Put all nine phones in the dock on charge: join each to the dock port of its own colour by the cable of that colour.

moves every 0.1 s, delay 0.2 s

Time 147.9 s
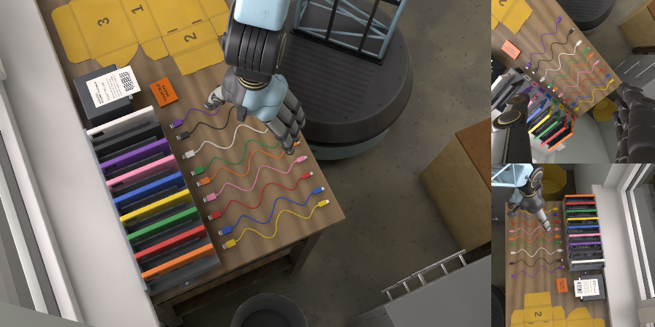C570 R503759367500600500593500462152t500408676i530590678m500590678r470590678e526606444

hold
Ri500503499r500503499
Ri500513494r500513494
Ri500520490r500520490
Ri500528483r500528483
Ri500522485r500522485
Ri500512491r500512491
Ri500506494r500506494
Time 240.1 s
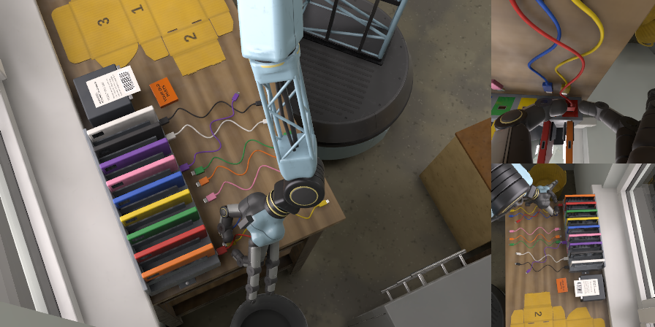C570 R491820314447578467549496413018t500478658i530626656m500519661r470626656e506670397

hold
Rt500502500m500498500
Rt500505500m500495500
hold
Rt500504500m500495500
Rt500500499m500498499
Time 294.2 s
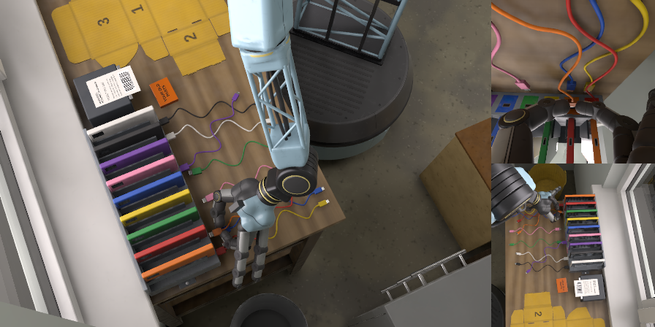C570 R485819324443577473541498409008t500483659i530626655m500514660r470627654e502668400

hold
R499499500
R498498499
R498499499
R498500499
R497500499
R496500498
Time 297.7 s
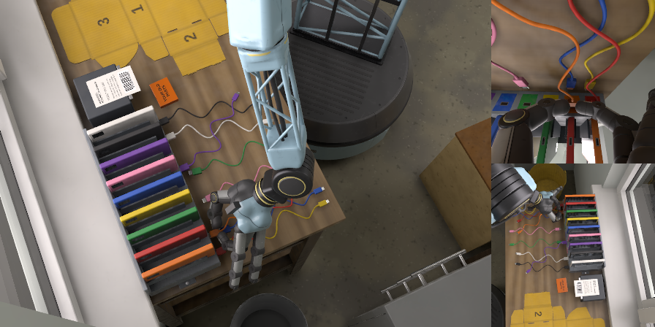C570 R484819323443578473541498409008t500482659i530626655m500514660r470627654e502667400

hold
hold
R498500500
Rt500515491m500477485r500499501
R499500500t500505497m500491496r500500501
Rt500499500m500500501
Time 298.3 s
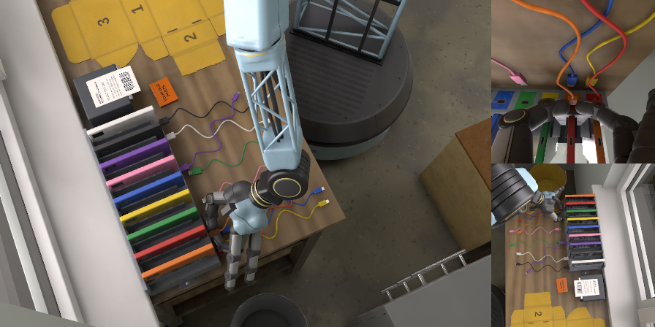C570 R481819322443578473541498409008t500483659i530626655m500514660r470627654e502668401

Rm500501500
R500500501t500499500
R503500502500499500500t500498500m500502500r500501499
R507500503499497500500t500496500m500504500
R511502505499495499500m500504500r500501499
R513504506499494499500i500499501r500499500
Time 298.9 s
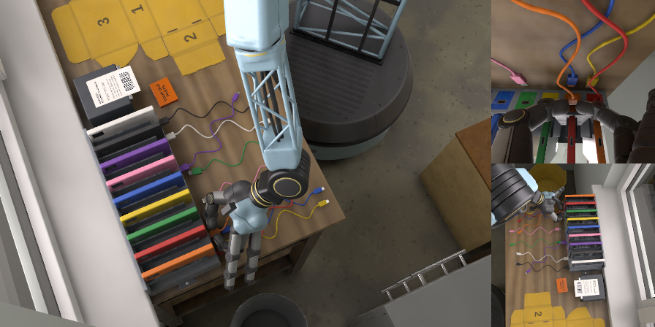C570 R482819322443577473542498409010t500482659i530626655m500515661r470626656e502668401

R511505505499495500500t500500499r500499501
R508505503
R504503501500499500500i500499501r500502498
Rr500501499
hold
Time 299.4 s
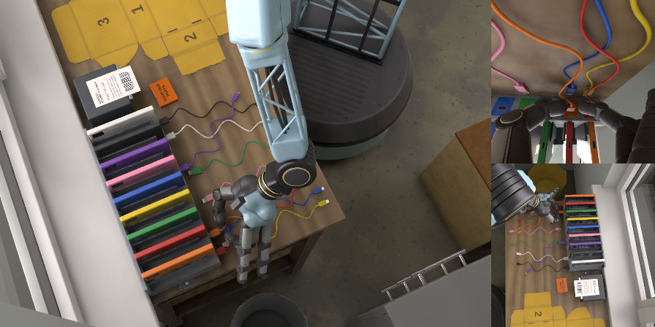C570 R487820324446577467548497413017t500479658i530626656m500518661r470624658e501667401

hold
Rt500503500m500496499r500501499
R500500500t500505500m500494499
hold
Rt500504500m500497500
Rt500501499i500499501m500498499r500501499
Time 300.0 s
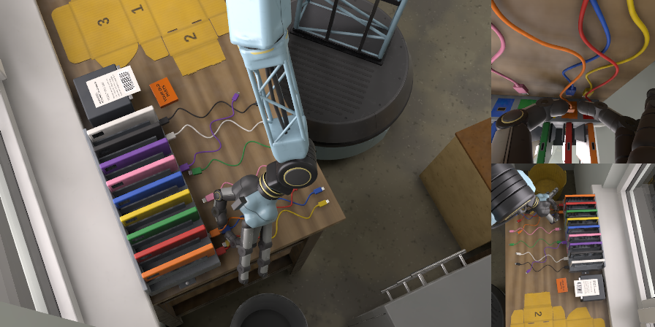C570 R487821324446577467549497413012t500481658i530625657m500516660r470623658e502667401

Rt500504497i500495504m500492496r500499501
Rt500501500i500499500m500500501r500502498
Rt500502499i500499501m500497499r500502498
Rt500500501i500503497m500504502r500503497
Rt500500501
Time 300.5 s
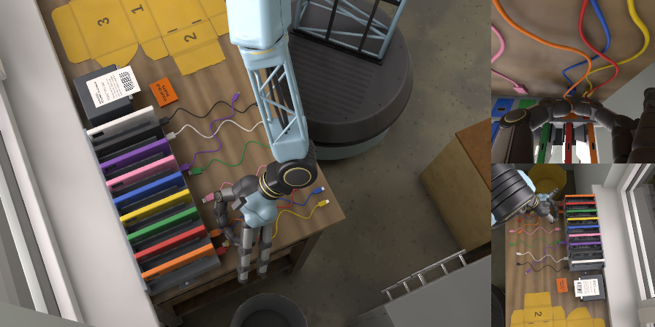C570 R487821324446577467549497413001t500485656i530622659m500509658r470622660e502667401

Ri500501499r500504496
Rm500501501
R499500500
R497500499
R496500498
R496500498
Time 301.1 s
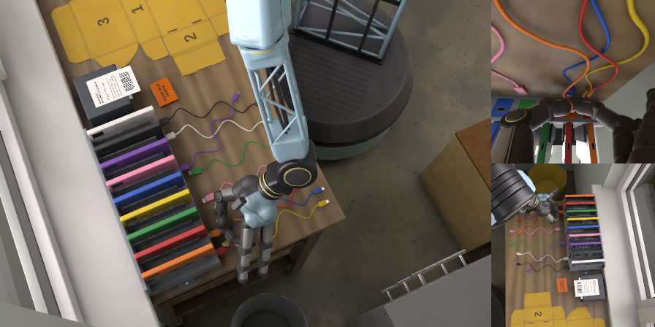C570 R487821324446577467549497413005t500485658i530625657m500513660r470622660e502667401

R495499498
R493499497
R492499496
R491499496t500499502e494503503
R490500495t500499503e494503503
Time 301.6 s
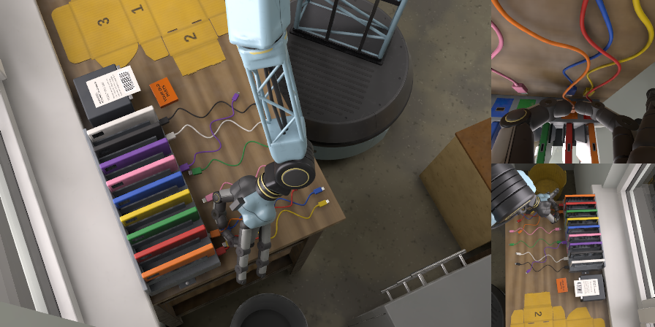C570 R486821324446577467549497413004t500486656i530625657m500513660r470622660e501667401

R489500495
R489499494t500498505
Rt500498505
R492500496t500497505
Rt500497505
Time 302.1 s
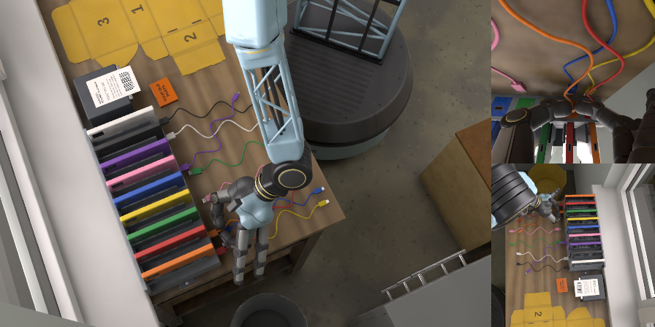C570 R485821324446577467549497413003t500487656i530625657m500513660r470622660e500668402

hold
R494500497t500491506m500504500
R498500499t500488506m500506500
R499500500t500487506
Rt500487505
R497501500t500489504
R498501500500500499500t500497500
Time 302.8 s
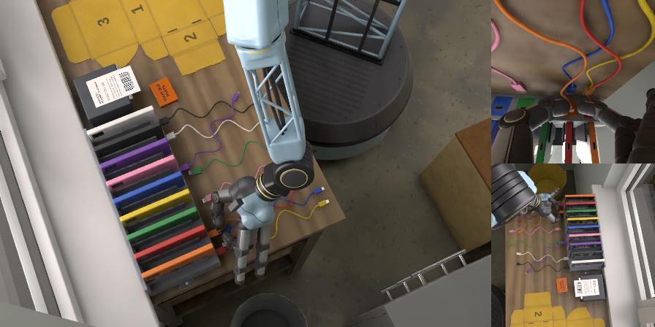C570 R486820324446577467549497413012t500482658i530625657m500517660r470622660e501668401

Rt500504497
R501499500
hold
R502497501t500503499
R503491505t500502499
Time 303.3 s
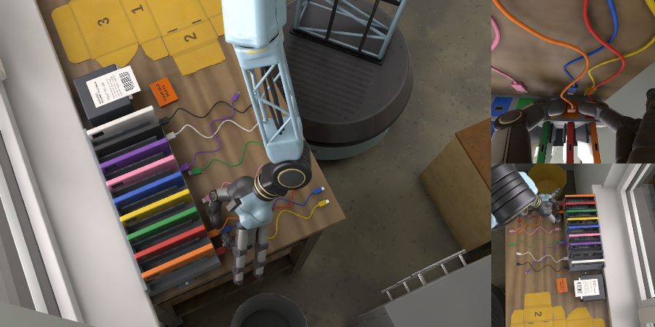C570 R485821324446578467549496413019t500477659i530625657m500518660r470622660e500668402

R501486515499500500500
R498485530497499500500e487482520
R494490540495498499500
R490497542494498499500
R490504535495499499500
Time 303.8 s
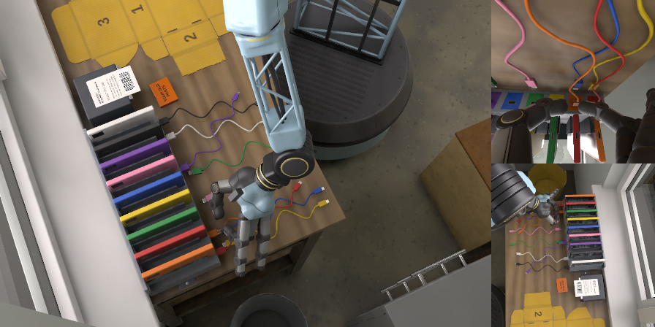C570 R485816330446577465549495413016t500479658i530625657m500518660r470622660e499662406

R491510526497499499500
R493512517e484510509
R495511509e489511504
R498508502
hold
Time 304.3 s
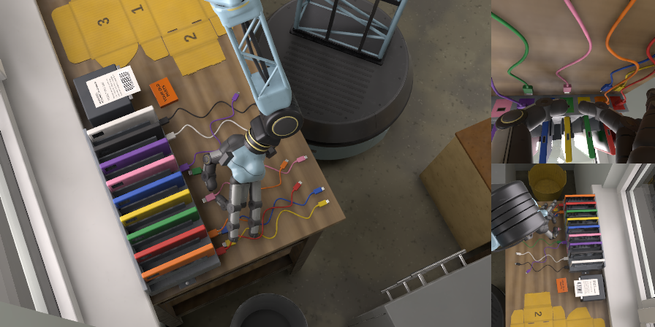C570 R481818346449575458551488415016t500479658i530625657m500518660r470622660e488662416

R500500500
hold
hold
hold
R499504500499502500500
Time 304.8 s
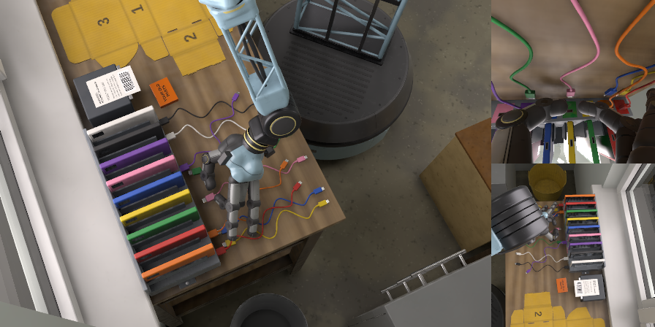C570 R480820346449575459551488415016t500479658i530625657m500518660r470622660e487664416

R499508500499503500500
R499511500
R499510500
R499509500
R500507500
R500504500
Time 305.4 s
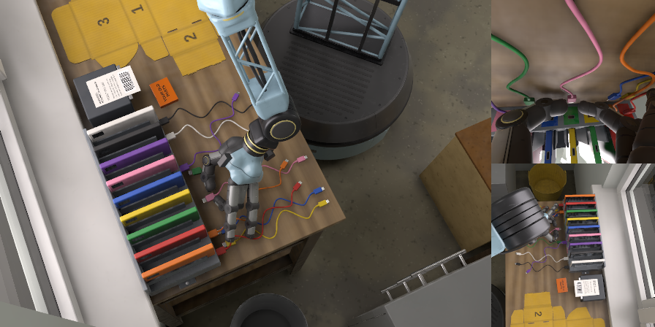C570 R480824346447575459549487414016t500479658i530625657m500518660r470622660e486668414

hold
hold
R501503500
R501504500
Rt500499501
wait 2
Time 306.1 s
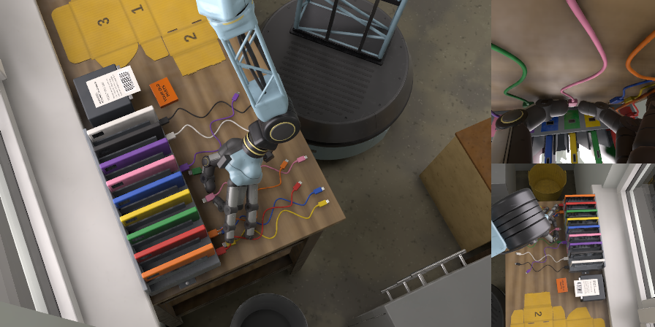C570 R479825346447575459549488414015t500480657i530625657m500518660r470622660e486669413

Rt500502501m500496500r500503497
Rt500504501m500495500
Rm500495500
R501503500t500503501m500495500
Rt500502499i500499501m500494497r500503497
Rt500509495i500495505m500482489r500500499
Rt500516490i500493506m500473481r500497503
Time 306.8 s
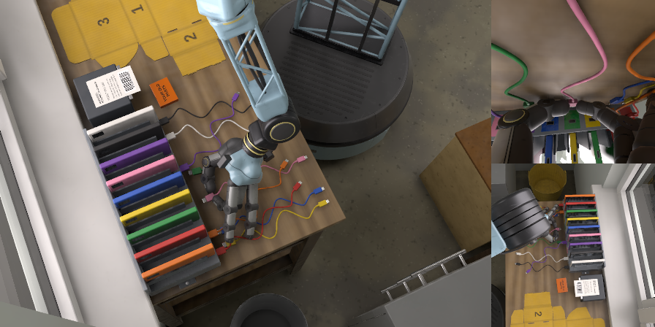C570 R479825346447575460549488414009t500482657i530625657m500515661r470621660e486669413

Rt500518489i500493506m500470478r500494505
Ri500492506m500470479r500494505
Ri500492506r500493505
Rt500519489
Ri500492506r500496503
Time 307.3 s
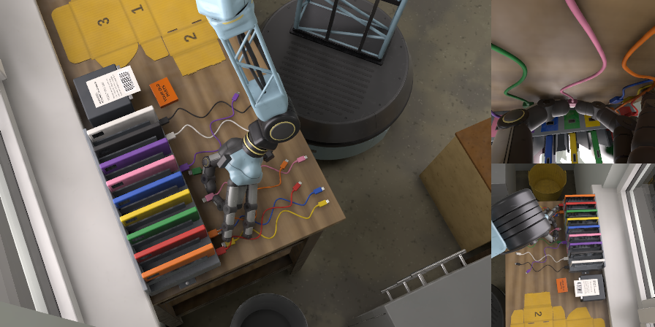C570 R480825346448575459549487414009t500482657i530619661m500514660r470613667e486669414

Rt500519488m500470478r500495503
hold
Ri500492506r500499501
Ri500510491r500512491
Ri500515486r500513490
Ri500515486r500511491
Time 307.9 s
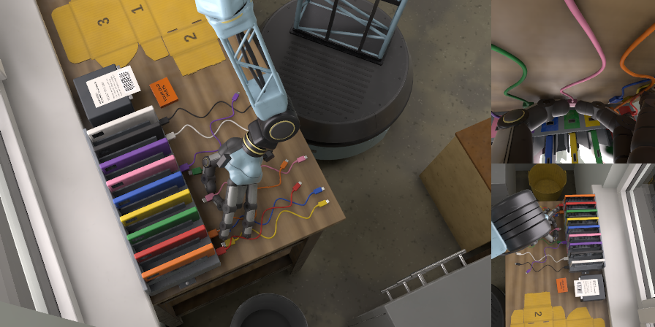C570 R480825346448575459549486414008t500482658i530617663m500514661r470606671e485669414

Ri500507494m500469478r500512490
Ri500497503
Ri500495506
hold
hold
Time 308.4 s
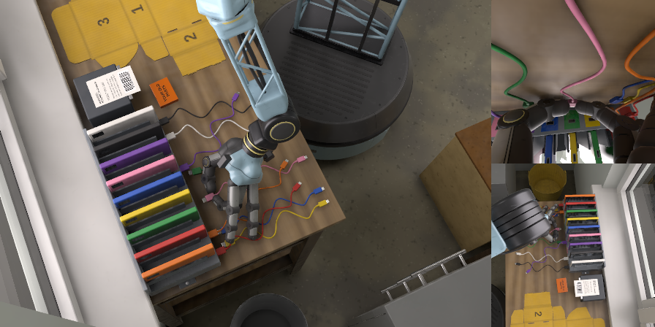C570 R480825346447575459549487414008t500482658i530630651m500514661r470624657e486669414

hold
hold
R501496501e499498503
R501488503e500490506
R498477509501501501500e503478509
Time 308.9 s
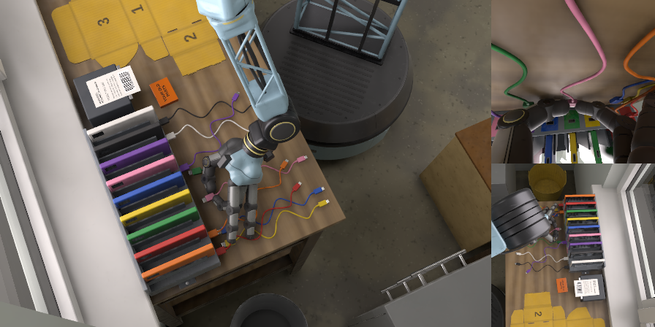C570 R480825346447575459549488414008t500482658i530625657m500514661r470626656e486669413

R495471517502502501500
R491476529504503501500
R485484538506504501500
R483492540507504502500e501483512
R482499538507504502500e497491510
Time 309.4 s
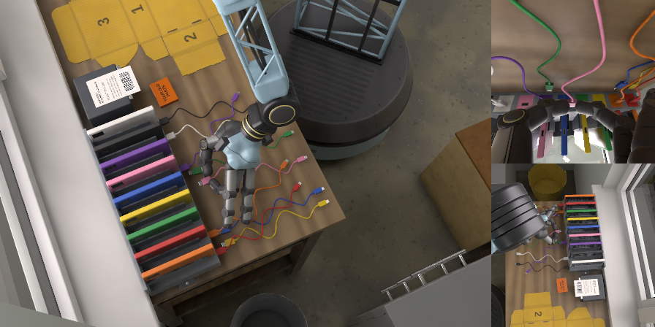C570 R477814355445575464547491412008t500482658i530625657m500514661r470626656e487658419

R483505533506504501500e494498508
R483507527504503501500e493501507
R485510520e492506506
R488511513e491509504
R492510506e492509502
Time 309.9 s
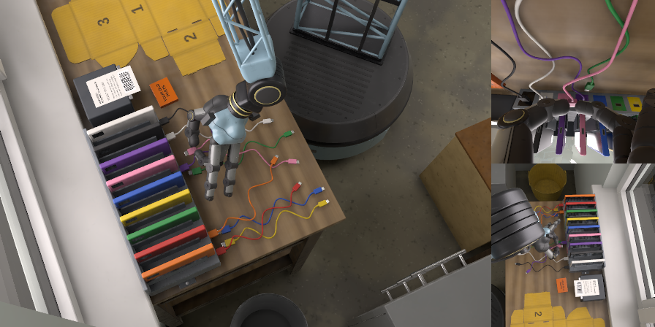C570 R468815373442577474542501409008t500482658i530625657m500514661r470626656e485654424

R495508501
R497505499
R497501499
hold
hold
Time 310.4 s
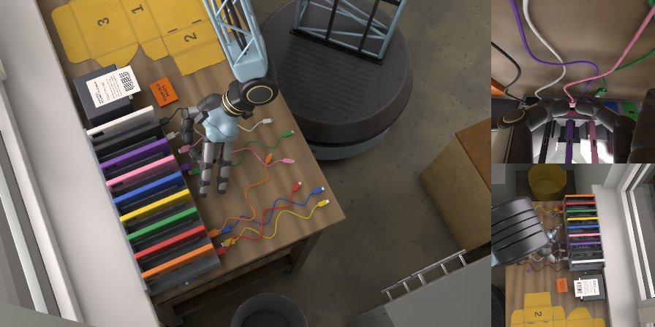C570 R465819375442577474541501409008t500482658i530625657m500514661r470626656e482657425

hold
hold
hold
hold
R498498499501500500500
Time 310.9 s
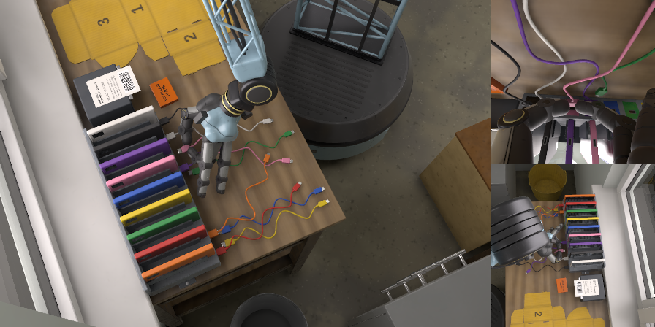C570 R464819375442577474541501409008t500482658i530625657m500514661r470626656e482657425

R497496498
R497497498
R497499499
hold
hold
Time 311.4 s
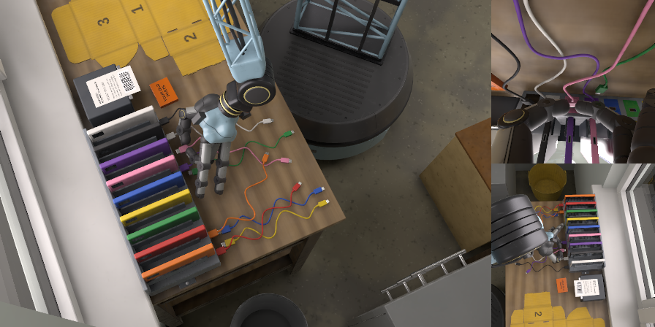C570 R463818374442577475541502409008t500482658i530625657m500514661r470626656e483656425

hold
hold
hold
R500500499
R499501499
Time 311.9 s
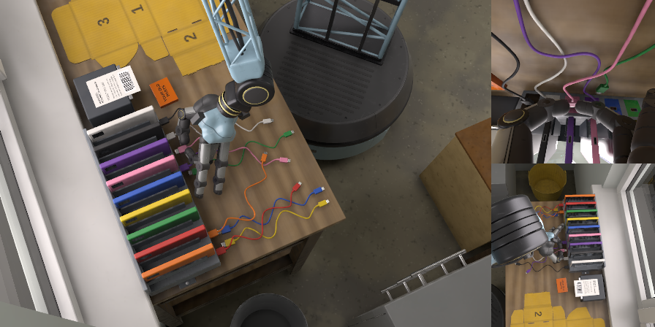C570 R463818374442577475541502409008t500482658i530625657m500514661r470626656e483656425

R499501499
R498501499
R497501498
R497501498
R497500498
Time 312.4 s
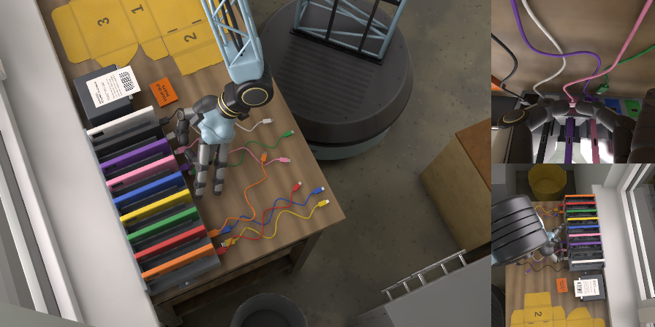C570 R462819374442577475541502409008t500482658i530625657m500514661r470626656e483656425

R497500499
R497500499
R497500498
R496500498
R500500500
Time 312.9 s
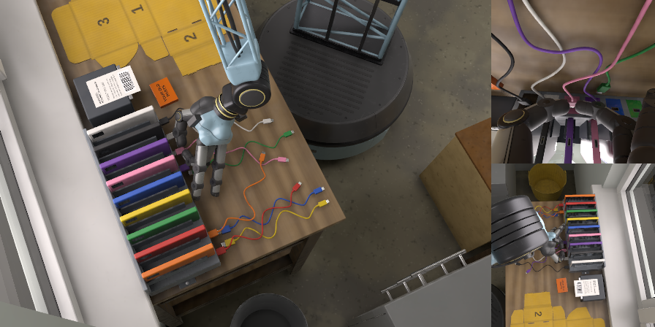C570 R461819373442577475541502409008t500482658i530625657m500513661r470626656e483657425

hold
hold
hold
hold
hold
R499500499500499500500
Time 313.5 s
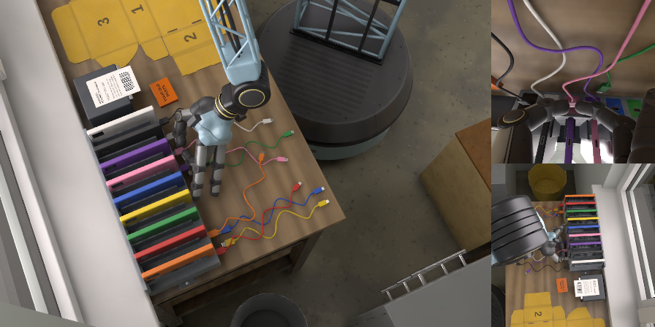C570 R461819373442577475541502409008t500482658i530625657m500513661r470626656e483657425

R498500499499498499500
R496499499499498499500
R495500498499498500500
hold
hold
hold
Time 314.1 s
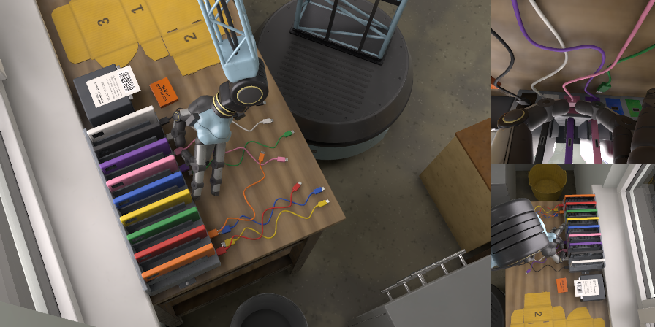C570 R461819373443577472544501410008t500482658i530625657m500513661r470626656e482657426

R494499497
R492499497
R491499496
R491499496
Ri500500499
R492500497
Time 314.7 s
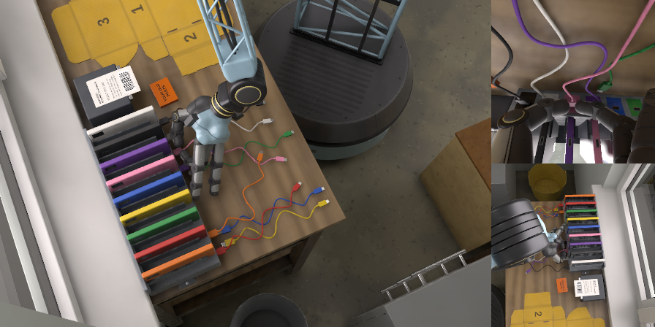C570 R460819373443577472544500410008t500482658i530625657m500513661r470626655e482656427

hold
Ri500504496r500499501
R493500497t500515491i500505496m500476484
R497500498500500500500t500505497i500502498m500491495r500499500
R500500500t500499500i500499500m500500501r500500499
